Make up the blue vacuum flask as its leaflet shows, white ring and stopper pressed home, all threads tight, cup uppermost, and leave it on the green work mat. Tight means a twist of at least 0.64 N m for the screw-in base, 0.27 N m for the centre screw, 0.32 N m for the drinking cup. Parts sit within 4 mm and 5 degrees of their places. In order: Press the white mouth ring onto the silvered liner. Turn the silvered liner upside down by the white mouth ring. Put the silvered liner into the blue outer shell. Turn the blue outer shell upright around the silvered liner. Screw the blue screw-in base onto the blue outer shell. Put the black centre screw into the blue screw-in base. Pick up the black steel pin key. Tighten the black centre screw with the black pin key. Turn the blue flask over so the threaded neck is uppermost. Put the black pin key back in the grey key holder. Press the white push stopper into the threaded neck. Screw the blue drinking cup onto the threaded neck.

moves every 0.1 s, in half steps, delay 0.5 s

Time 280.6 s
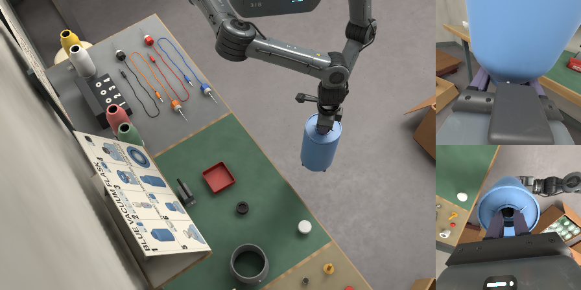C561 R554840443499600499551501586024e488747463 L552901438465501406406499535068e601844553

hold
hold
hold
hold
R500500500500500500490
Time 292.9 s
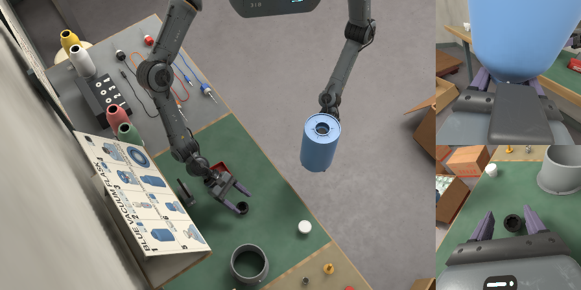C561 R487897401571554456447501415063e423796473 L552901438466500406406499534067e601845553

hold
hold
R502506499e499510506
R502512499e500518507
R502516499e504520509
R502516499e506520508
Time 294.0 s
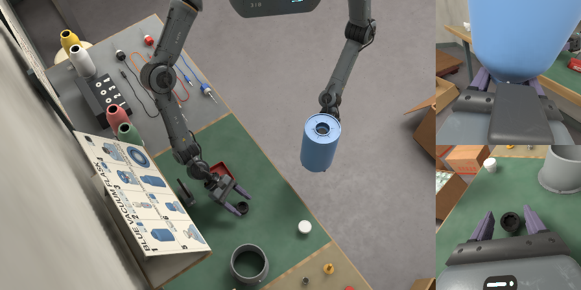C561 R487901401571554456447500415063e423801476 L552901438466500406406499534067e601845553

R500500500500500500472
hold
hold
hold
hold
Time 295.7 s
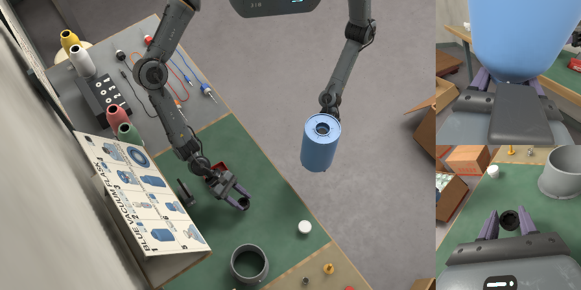C561 R490888402570555455446500416042e414791476 L552901438466500406406499534067e601845553

R565408533502504503500e503448488
R565408536502504503500e512446483
R565406536
R565406536501498502500
R564406535500494500500
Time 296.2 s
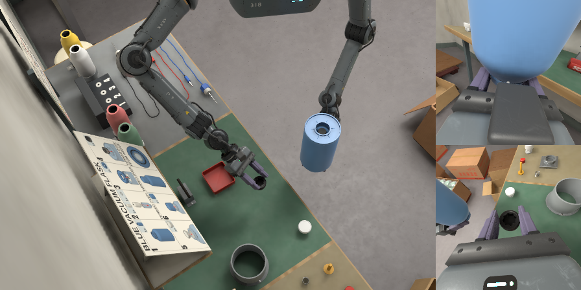C561 R507861411566558452441499419042e408775475 L552901438466500406406499534067e601845553

R564404535500490497500
R565408539500486497500e523448488
R573420547498478497500e531456484
R587440555496470495500e540468480
R593478563498462494500
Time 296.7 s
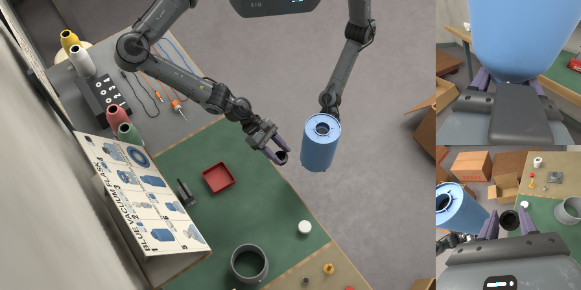C561 R525835422565560453441499419042e412762471 L552901438466500406406499534067e601845553

R591516564499458496500
R566538548498468497500
R538542527499482498500
R514532512500492500500
R505514504500496500500
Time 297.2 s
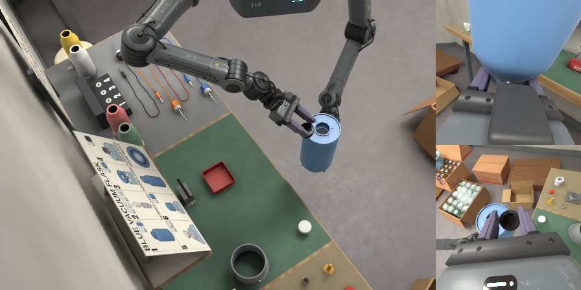C561 R546817436576557469463499407042e422753466 L552901438466500406406499534067e601845553

R502504499
hold
hold
hold
R496506495500500497500
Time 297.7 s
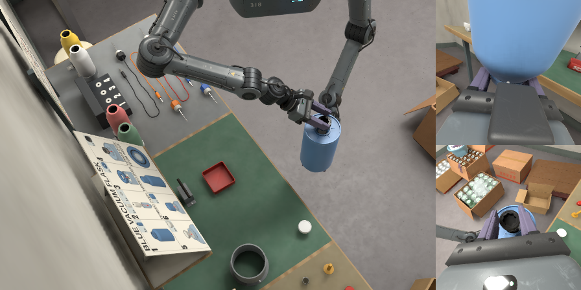C561 R557826443581556482479499402042e430759462 L552901438466500406406499534067e601845553

R495512494499500496500
R496518495
R499522498
R500522500
R500522500
R500516500
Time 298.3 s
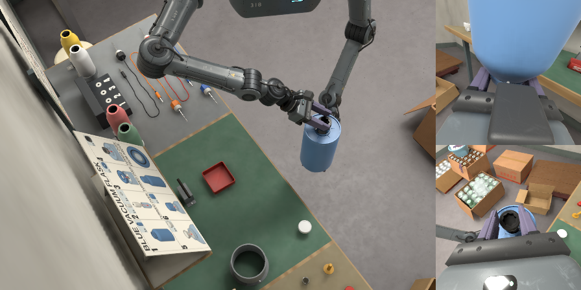C561 R556827443582555482479499402042e429761462 L552901438466500406406499534067e601845553

R500508500
hold
hold
hold
R500500500500500500515
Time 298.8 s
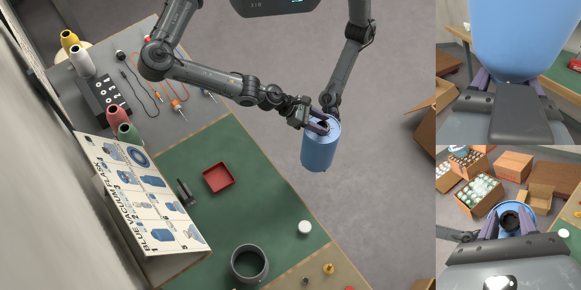C561 R556833442582554482479499402042e429765462 L552901438466500406406499534067e601845553

hold
hold
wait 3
R502490499
R502474499
R484460495497504502500e485464506
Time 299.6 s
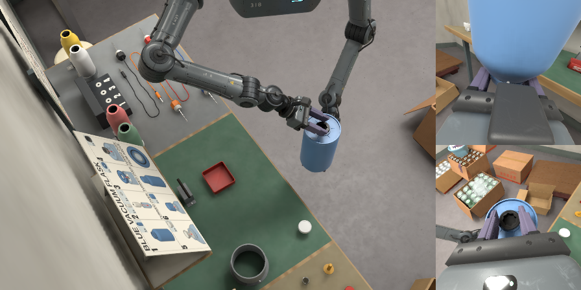C561 R556833443582554482479499402051e429765462 L552901438466500406406499534067e601845553

R450450487495512506500e460448517
R417458480494520509500
R391484475494526515500
R378504472493528518500
R374516470493530518500e427484550
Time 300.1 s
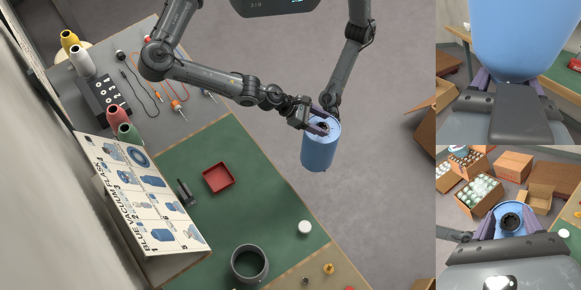C561 R555828442582554481478498402057e428761463 L552901438466500406406499534067e601844553

R374524470495530516476e439488549
R374532470496530518500
R377540470497530520500
R380550470498530521500
R386564468501530522500e477512522
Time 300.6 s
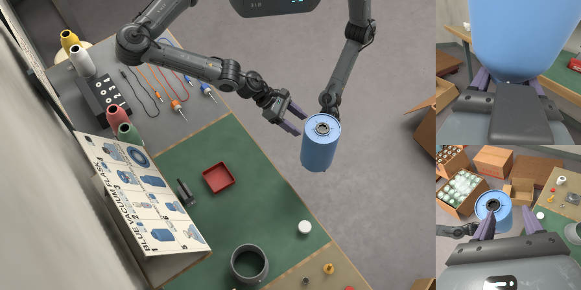C561 R529824436569561461459489410057e408753474 L552901438466500406406499534067e601845553

R393574468503528520500e484524512
R400582470507526522500e490538507
R405588474511526524500e506532491
R405590477518526524500e520516480
R404588480525524523500e529508473
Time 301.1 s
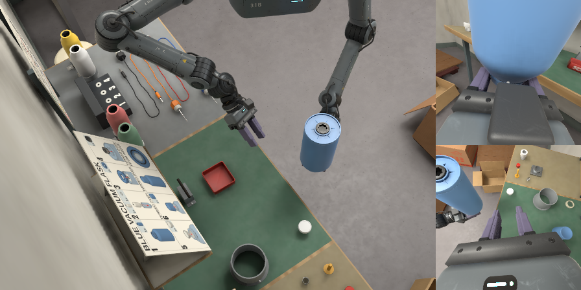C561 R494835428543570443438477425033e396755486 L552901438466500406406499534067e601845553

R404584485536522521500
R403580491543522517500
R404576495548522514500
R406574496550520507500e539534468
R418562492542516503500e533542477
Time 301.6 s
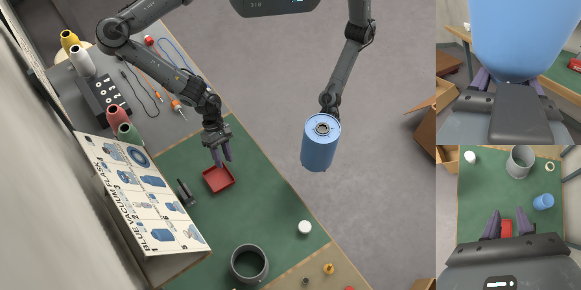C561 R464861420509585448426471440033e398761483 L552901438466500406406499534067e601845553

R437546490529510498500e528534481
R460532490516506498500
R481516494
R495504496501500502500
hold
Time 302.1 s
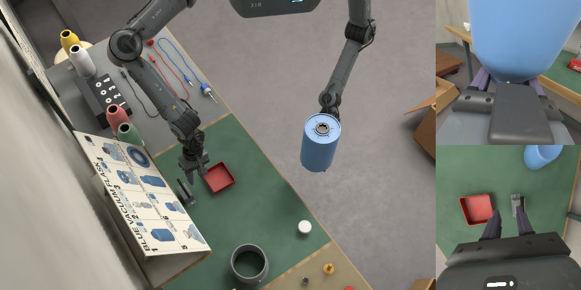C561 R440880419494599485418487444033e407769475 L552901438466500406406499534067e601844553

hold
hold
hold
R498506497
R496514495
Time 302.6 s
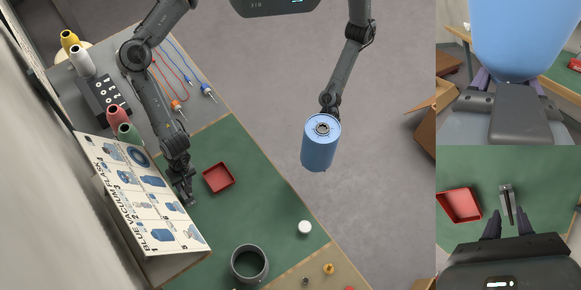C561 R433886417495600496416493446033e411772473 L552901438466500406406499534067e601845553

R496528498
R499538498
R499534498
R499520498
R499508498
hold
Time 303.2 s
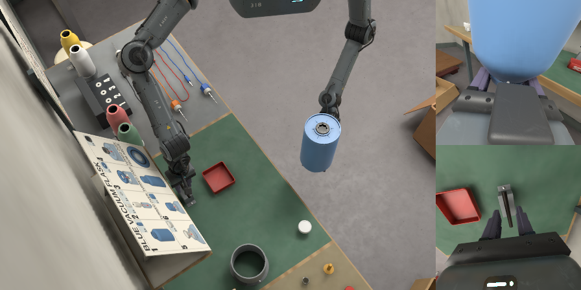C561 R432891417494600496416493447033e412774472 L552901438466500406406499534067e601845553

hold
R502500499500500500466
hold
hold
hold
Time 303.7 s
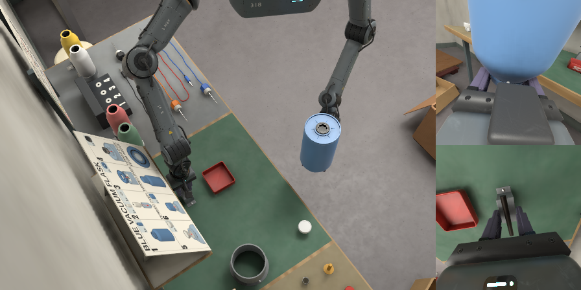C561 R432895417494600496416493447033e414777472 L552901438466500406406499534067e601845553

hold
hold
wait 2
R500482500
R500464500
R499450498
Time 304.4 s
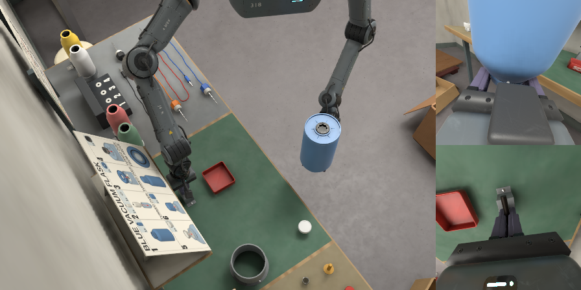C561 R432895417494600496416493447008e414777472 L552901438466500406406499534067e601845553

R502440499
R518438507
R535440516502494499500
R562438523503478500500
R587432525503464500500
R598432524504454499500e524454482
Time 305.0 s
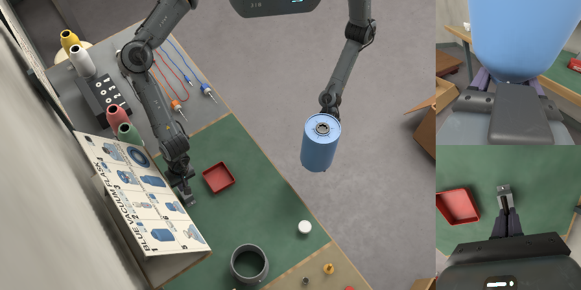C561 R432883417494600496416493447008e410771473 L552901438466500406406499534067e601845553

R600434522504448499500
R602434523506446501500
R603434520506444501500
R603436520504442499500
R600436520503444500500
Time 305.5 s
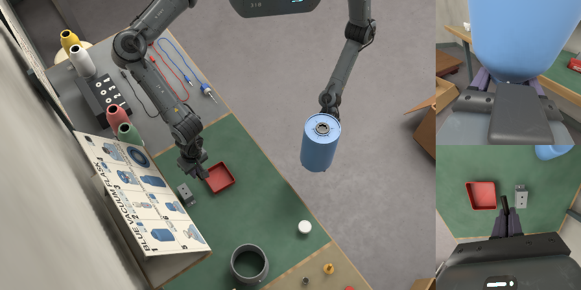C561 R450866423496600496432494427008e410760472 L552901438466500406406499534067e601845553

R598434521503444500500
R601434521504442499500e572446483
R598434521504444502500e584430489
R598432524504444502500e584434494
R597432525503444500500e577446499
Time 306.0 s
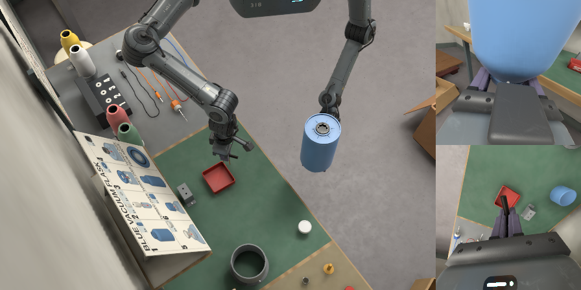C561 R481846429497600498485497401008e424749466 L552901438466500406406499534067e601845553

R597432525503446500500
R597432525501448502500e582446513
R598432526501448502500e591436527
R601442524503450500500e593450527
R606456520504454499500e595472523
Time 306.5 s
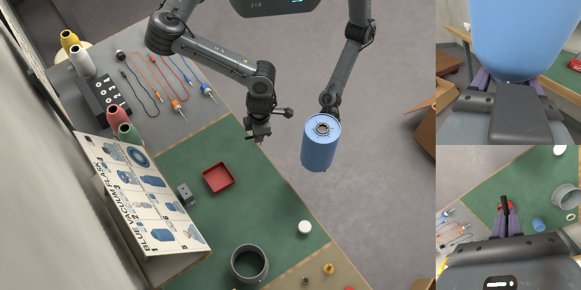C561 R506829435496600499534500406008e445733463 L552901438466500406406499534067e601845553

R614480512503464498500
R611504504501472494500
R581528501501480494500
R547540499499490496500
R520530497499496498500
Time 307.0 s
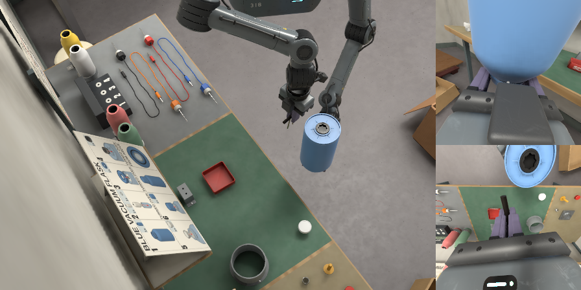C561 R534813442496600499574503433008e471720469 L552901438466500406406499534067e601845553

R508512497
hold
hold
hold
R500504497505518494500
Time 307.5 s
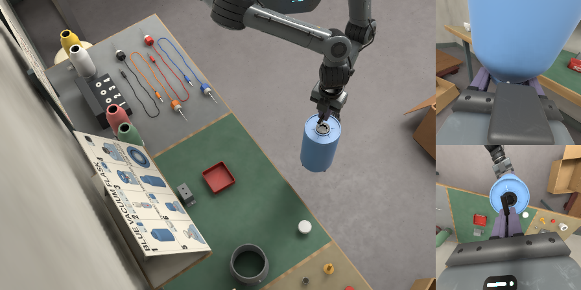C561 R554819443499600500584501446008e488725470 L552901438466500406406499534067e601845553

R502508493512536489500
R500508493513542488500
R500508493512540489500
R499508496507524492500
R498508497
R496504495
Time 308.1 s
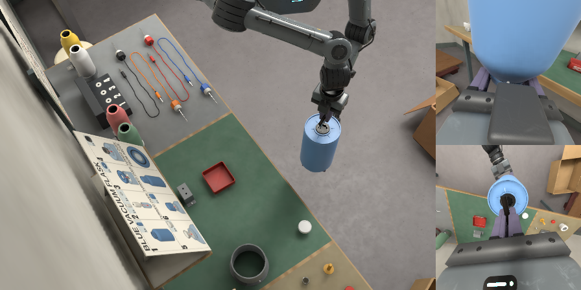C561 R554820442502600502579500439008e485728468 L552901438466500406406499534067e601845553

R492502493
R495504496
R500506500498500501500
R509508506491500512500
R513506510483508520500
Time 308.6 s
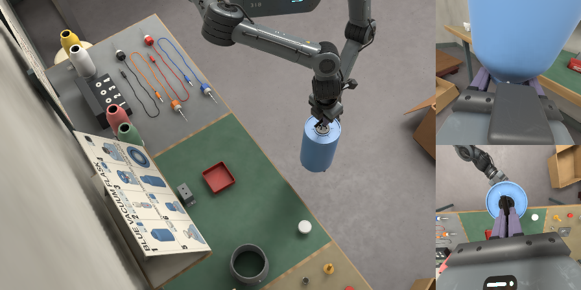C561 R554822441510599508563500422008e480733464 L552901438466500406406499534067e601845553

R509502506488546517500
R500500500496586505500
R493502498500604500500e495512494
R493500498500606500500e496500498
R496500501500606500500e497498500
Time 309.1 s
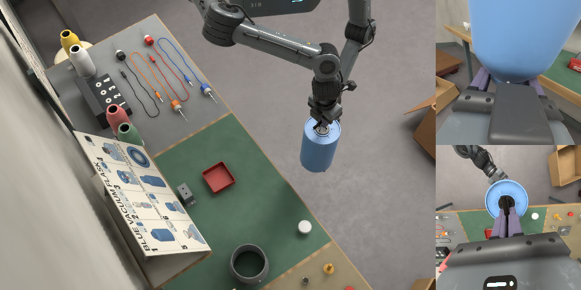C561 R554824441504600503562500422008e486732467 L552901438466500406406499534067e601845553

R497502502499608498500e494498499
R497502502499608498500e494498499
R497500502500606500500e496502498
R498500504500606500500e499502498
R500500503500608500500e498496501
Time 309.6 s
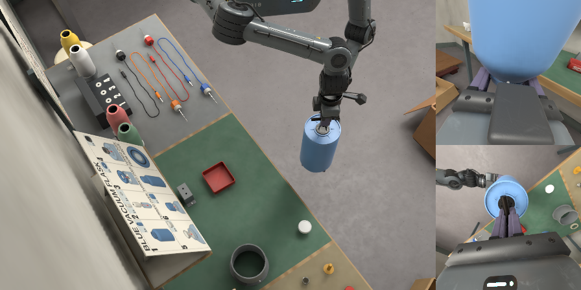C561 R553824441499600499482499402008e486734466 L552901438466500406406499534067e601845553

R500500503500608500500e497500500
R501500504499606498500e497500500
R501500504499606498500e497500500
R501500504502608499500e500500500
R502500503502608499500e503500500
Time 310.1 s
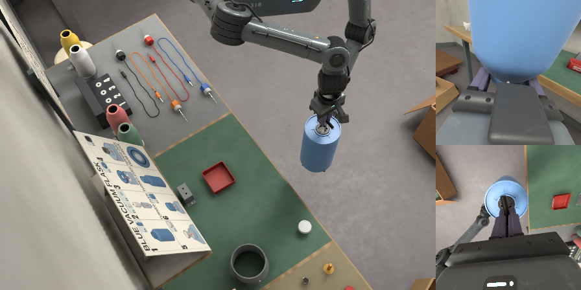C561 R553824442499600499406499465008e485733466 L552901438466500406406499534067e601845553

R504500502500606500500e503502500
R506500501499606498500e503502500
R506500501499608498500e504498502
R506500501499608498500e504504499
R506500501499606498500e504504499
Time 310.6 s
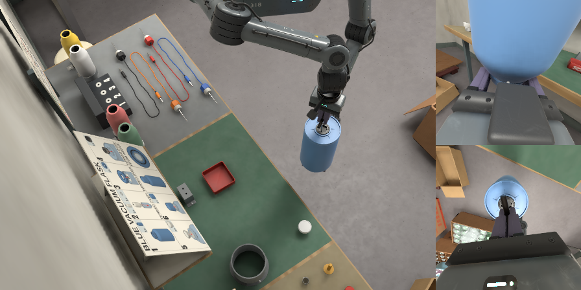C561 R553824444499600500429500571008e485733466 L552901438466500406406499534067e601845553

R504500499500606497500e504504499
R505500496500608497500e503502500
R504500495500608497500
R504500495500598500500e502514496
R502500496500560500500
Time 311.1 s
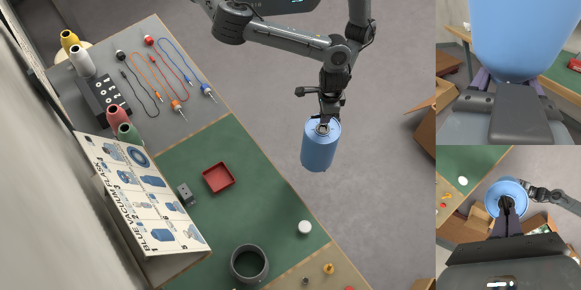C561 R554824444499600499514501599008e487734466 L552901438466500406406499534067e601845553

R502500499500522500500
hold
R500500500
R500500500499498498500
R500500500499488498500
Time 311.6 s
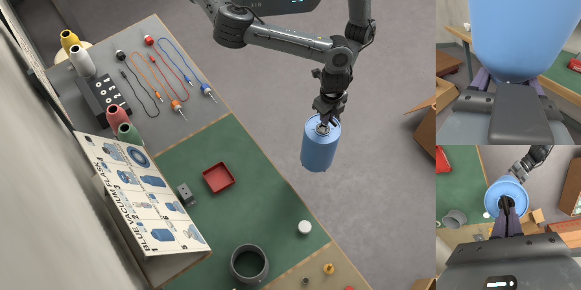C561 R555824443499600499590501543008e487736466 L552901438466500406406499534067e601845553

R500498500500480500500
R500486500501484502500
R501478502500488500500
R500484500500456500500e500474510
R498492501500418500500e502468513
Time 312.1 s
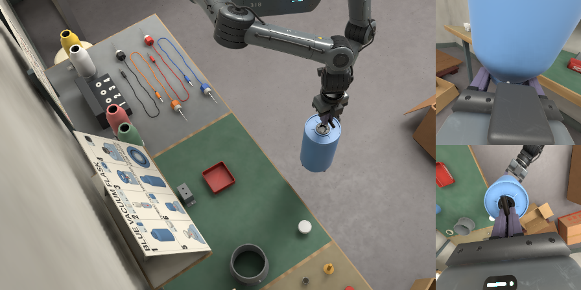C561 R555825443500600499589500545008e487736465 L552901438466500406406499534067e601845553

R497498502500402500500e502470513
R496500501500398500500
R496498501501398502500
R494496499500400503500
R494498499498400501500e504468519
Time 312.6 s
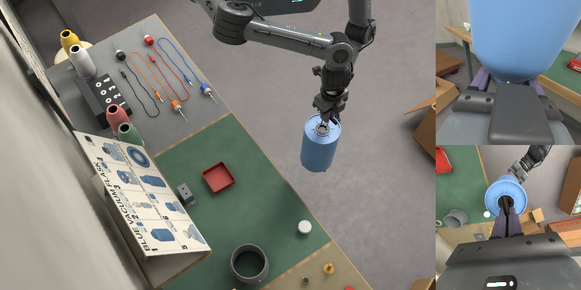C561 R555821443500600499572501570008e487731467 L552901438466500406406499534067e601845553

R496500498500398500500
R498498497500398500500
R498498497500400500500
R496498495500400500500e504486509
R496498495500398500500e500498500
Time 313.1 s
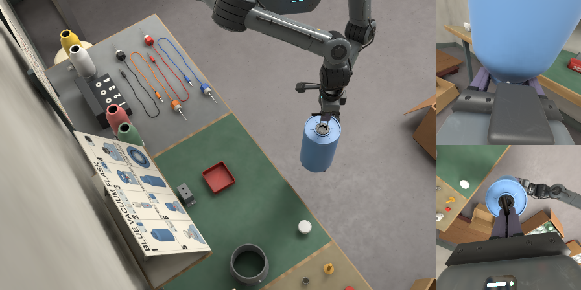C561 R554821444499600499483501599008e488723472 L552901438466500406406499534067e601845553

R499498496500398500500e498504497
R501498494501400502500e500504497
R501498494501400502500e502502499
R502498496500398500500e503500500
R502500496500398500500e502498503
